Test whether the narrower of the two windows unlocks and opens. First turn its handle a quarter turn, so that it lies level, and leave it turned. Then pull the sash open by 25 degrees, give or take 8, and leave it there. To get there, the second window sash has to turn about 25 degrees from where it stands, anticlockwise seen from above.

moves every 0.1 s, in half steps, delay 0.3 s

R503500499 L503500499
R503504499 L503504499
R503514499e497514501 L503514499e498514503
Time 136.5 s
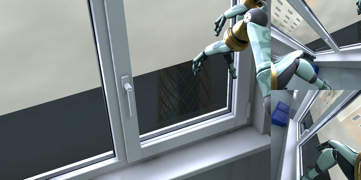C535 R562669558500600500409500541080t513490603i518589604m503590605e617652585 L539661493500600500591500460081t513510603i518411604m503411605e567646436

R503526499e498530499 L503526499e498528503
R503538499e498540499 L503538499e498540503
R503548499e498546503 L503548499e497544501
R503552499e498548503 L503550499e496546500
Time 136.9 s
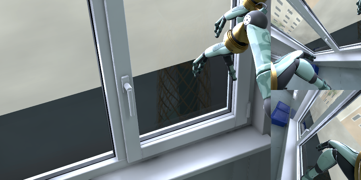C535 R562672558500600500409500541080t513490603i518589604m503590605e617655585 L539664493500600500591500460081t513510603i518411604m503411605e567649436

R503548499e498546503 L504548500e497544501
R503542499e497544501 L504544500e497542501
R504540500e497542501 L503540499e496542502
R503538499e498540499 L503538499e498540503
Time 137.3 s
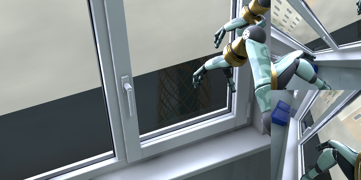C535 R562684558500600500409500541080t513490603i518589604m503590605e617665586 L539676493500600500591500460081t513510603i518411604m503411605e567659435

R503538499e497540498 L503538499e498540503
R503538499e496542500 L503538499e498540503
R503542499e497542501 L503540499e498540503
R503542499e497542501 L503542499e499542502
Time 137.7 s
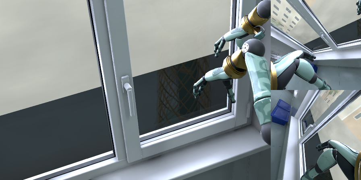C535 R562693558500600500409500541080t513490603i518589604m503590605e617673586 L539685493500600500591500460081t513510603i518411604m503411605e567668435

R503540499e498542499 L503542499e499542502
R503540499e498542499 L503540499e498542503
R503536499e497542498 L503536499e499540506
R503526499e496536495 L503526499e499534509
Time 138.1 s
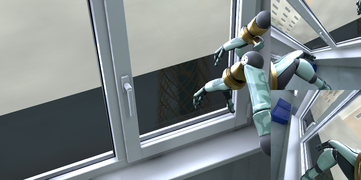C535 R562702558500600500409500541080t513490603i518589604m503590605e617682586 L539694493500600500591500460081t513510603i518411604m503411605e567677435

R503512499
hold
hold
L503502499
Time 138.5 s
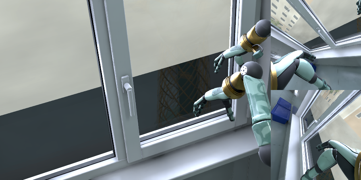C535 R562706558500600500409500541080t513490603i518589604m503590605e617689585 L539698493500600500591500460081t513510603i518411604m503411605e567684436

hold
hold
R505500499 L496508507504496500500
R508500498 L488516516510490499500
R512500496e510494499 L477526526517482499500
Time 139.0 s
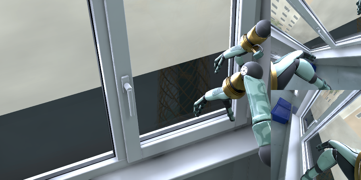C535 R562706558500600500409500541080t513490603i518589604m503590605e617689585 L539698493500600500591500460081t513510603i518411604m503411605e567683436

R515502495e515492498 L468534537523478500500
R516500493e513492498 L462538543529478502500
R516500493e510494499 L461538544532478501500
R516500493e512494500 L460538543532478501500
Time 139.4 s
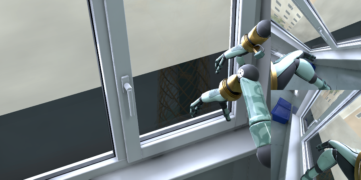C535 R564706557500600500409500541080t513490603i518589604m503590605e619688585 L535702498500600510595503469081t513510603i518411604m503411605e565685437

R517500492e513494498 L458538542531480503500
R517500492 L458536542533482504500
R516500493 L458536542536484503500
R516500493 L455536543536484503500
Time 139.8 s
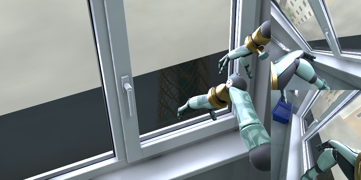C535 R567706556500600500409500541080t513490603i518589604m503590605e622686585 L524711509496594534599509488081t513510603i518411604m503411605e560688438

R518502494 L452536544536486503500
R518500494 L452536544536488503500
R516500493 L453536542536488503500
R517500492 L453534542536488503500
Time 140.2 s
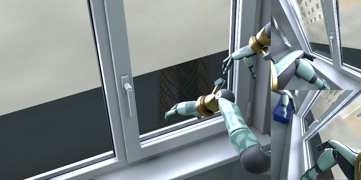C535 R570706554500600500409500541080t513490603i518589604m503590605e624686585 L514719520489582557599512503081t513510603i518411604m503411605e555693441

R517500492 L451534543537490501500
R516500493 L451534543538490502500
R516500493 L451534543538490502500
R513500494 L451532543537492501500
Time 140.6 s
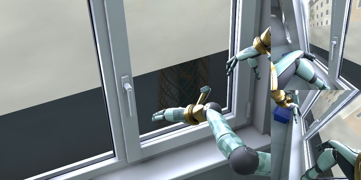C535 R573706553500600500409500541080t513490603i518589604m503590605e625685585 L503726530483564575599510513081t513510603i518411604m503411605e549700446

R512500496 L449532542538492500500
L451532543539492501500
R504500498 L453530542538494500500
L460526546528496501500
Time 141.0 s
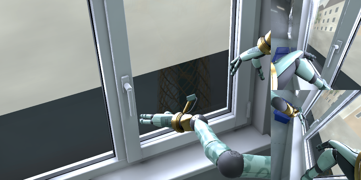C535 R576706552500600500409500541080t513490603i518589604m503590605e627685585 L491733540478541589598505521081t513510603i518411604m503411605e543712455

L467522550516496500500
L476516551509496501500
L485512547
L491508541
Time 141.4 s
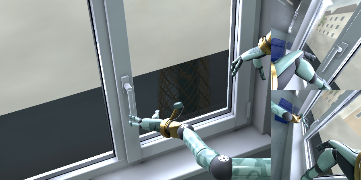C535 R576706552500600500409500541080t513490603i518589604m503590605e627685585 L482738551476522595597500524081t513510603i518411604m503411605e542724468

L493506535
L494506525
L498504515
L503500507
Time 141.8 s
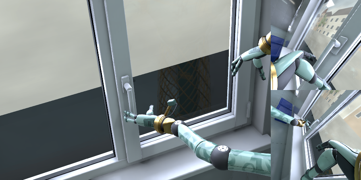C535 R576706552500600500409500541080t513490603i518589604m503590605e627685585 L479741561475521595597500525081t513510603i518411604m503411605e546727482

hold
hold
hold
hold
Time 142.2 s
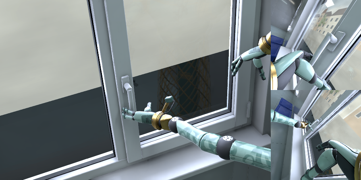C535 R576706552500600500409500541080t513490603i518589604m503590605e627685585 L478741565475521595597500525081t513510603i518411604m503411605e550729490

hold
R502500497
R503500495
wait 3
R502500497 Lt502490501i500501500m500511500
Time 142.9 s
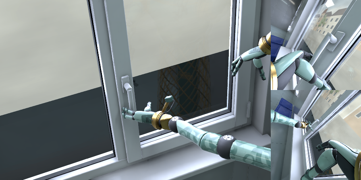C535 R576706552500600500409500541080t513490603i518589604m503590605e627685585 L478741564475521595597500526081t513510603i518411604m503411605e550729490

Lt503485502i501509502m500517501
Lt504472503i501518504m499516501
Lt503473501i502518503m499513501
Lt502476500i501518501m499512500
Lt501481498i501518500m500512500
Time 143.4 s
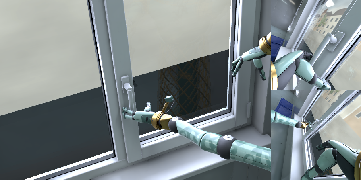C535 R576706552500600500409500541080t513490603i518589604m503590605e627685585 L478741564475521595597500526068t515500605i518416605m503422606e550729490

Li500518499m500512500
Lt501493499i500517498m501512499
L514496497i498517497m501512498
Li497517496m501512497
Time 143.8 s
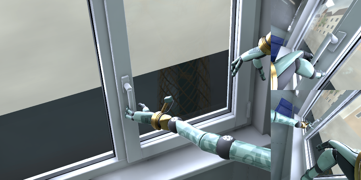C535 R576706552500600500409500541080t513490603i518589604m503590605e627685585 L477742564475521594597500526025t517473605i520433608m503437606e550729489

Li497516496m500512497
Li497516495m500512496
Li498515495m500512496
L531496500505502496500m501513495
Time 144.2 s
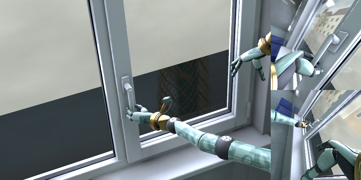C535 R576706551500600500409500541080t513490603i518589604m503590605e627685584 L476742564475521594597500526009t518468605i519444606m503449605e550728489

L539494505510502487500m501512495
L547490508517502480500
L553484509523502474500
L557480511526502473500
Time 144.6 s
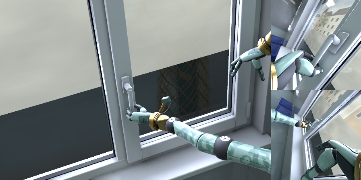C535 R575706551500600500409500541080t513490603i518589604m503590605e628684585 L476741564476519595597495525004t518468605i518449604m503453605e549727487

L557478511527500472500m502510495
L553474509527500472500e500506504
L550470510524498472500e505506508
L549468509524498472500
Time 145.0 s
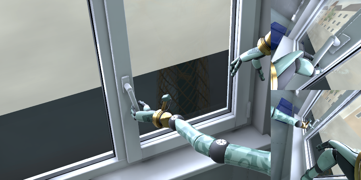C535 R575706552500600500409500541080t513490603i518589604m503590605e628684585 L481739566479507597594474523004t518468605i517449604m502454604e546726483

L549464509526498473500
L545462506526496473500
L541462506524496472500
L537460504524496472500
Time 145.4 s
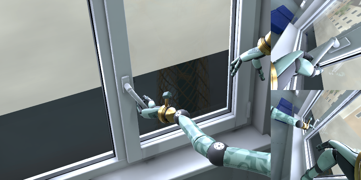C535 R576706552500600500409500541080t513490603i518589604m503590605e628684584 L487734569477492597584448516003t518468605i517448604m503456603e546727481

L536458503522494471500
L534458502521494473500
L531456500521492473500
L526456499521492473500
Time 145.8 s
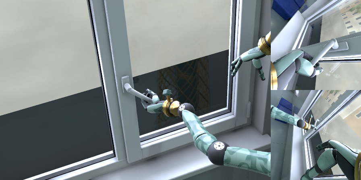C535 R576706552500600500409500541080t513490603i518589604m503590605e628684584 L490729570471482594571431509003t518468605i517448605m503457603e546725482

L523454497521492473500
L521454496520490470500
L518454494520490470500
L514454492518490471500
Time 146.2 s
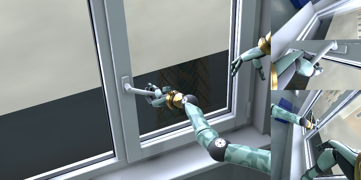C535 R576706552500600500409500541080t513490603i518589604m503590605e628684584 L492722572459474587552415499002t518468605i517447605m504459602e547723484

L512454491517492473500
L511458493515494476500
L507468492509496482500
L507480492502500489500
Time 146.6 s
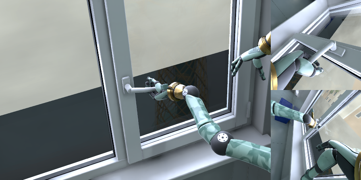C535 R576706552500600500409500541080t513490603i518589604m503590605e628684584 L492716571448473581534406491000t518468605i517448604m504461601e549719487

L508488491
hold
hold
L516492477493496503500
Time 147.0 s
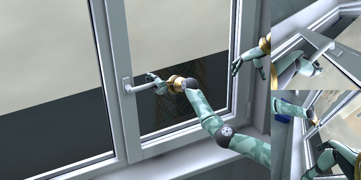C535 R576706552500600500409500541080t513490603i518589604m503590605e627684584 L492712572443474578523404485000t518468605i517448604m504462600e550716489

L523496467490494505500
L532500452485490505500
L539506440482488506500
L547510430478484505500
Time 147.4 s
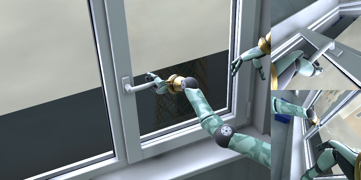C535 R576706553500600500409500541080t513490603i518589604m503590605e627684584 L492712571443475578525404487000t518468605i517448604m504463600e548717486

L555512426476482502500e490500475
L558508428477480495500
L558506432480478490500i499508497
L557504437481478489500i499509497
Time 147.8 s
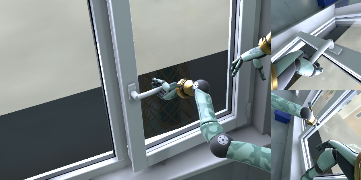C535 R577706551500600500409500540080t513490603i518589604m503590605e627684584 L501714556435482574530405504000t518468605i517453603m504463600e544717476

L557502441482480487500i500509496
L553500451484482488500i500509496
R504500498 L548498459487484490500
L539496470492488490500e508474502
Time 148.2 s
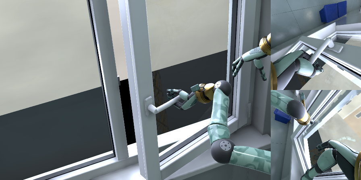C535 R576706552500600500409500541080t513490603i518589604m503590605e627685585 L513715541424496564522404519000t518468605i516457602m504464600e544713471

L529496480494492491500e508470498
L517496492494494494500e506480501
R505500503
hold
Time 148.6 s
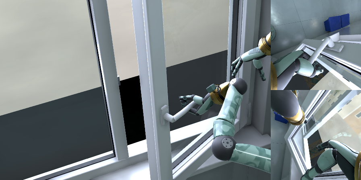C535 R576706551500600500409500541080t513490603i518589604m503590605e627685584 L521716534418504558514405526000t518468605i516458601m504464600e545707470

hold
L506498501t495505499i502491504m499485505
L508500498t495513500i502479505m499476506e502492497
L509502496t496521500i503470504m500474505e503490495
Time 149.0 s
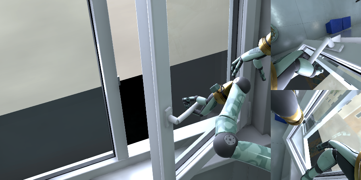C535 R576706551500600500409500541080t513490603i518589604m503590605e627685585 L521716534418505556513405527000t518468605i515458601m504464600e545707470

L508504495t498525500i505463499m500472502e502494497
L503508495i502479499e500496496
L501508494i500494499e501494494
L502506492i498505500e502492492
